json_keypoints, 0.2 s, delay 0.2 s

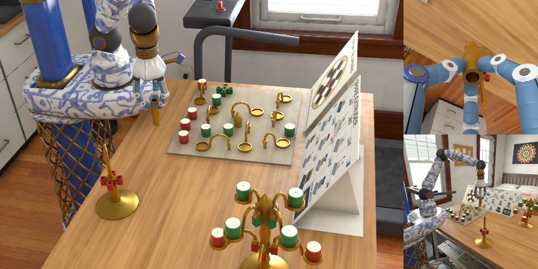R 345 -326 300, 0 0 -100, 10 -99 0, 18, tips 0 -16 146, 16 9 146, -14 8 146. Base. Camera 832 -1457 1050, -24 78 -58, 97 25 -6
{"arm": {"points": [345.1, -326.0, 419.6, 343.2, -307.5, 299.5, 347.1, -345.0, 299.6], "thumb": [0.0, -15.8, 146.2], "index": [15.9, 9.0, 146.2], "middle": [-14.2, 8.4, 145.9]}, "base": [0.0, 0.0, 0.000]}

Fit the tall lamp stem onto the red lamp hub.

{"arm": {"points": [270.3, -410.4, 448.3, 268.5, -399.6, 328.2, 270.9, -422.7, 328.4], "thumb": [0.0, -7.3, 142.2], "index": [5.5, 2.5, 141.0], "middle": [-4.5, 3.8, 140.9]}, "base": [-0.1, 0.0, 0.000]}
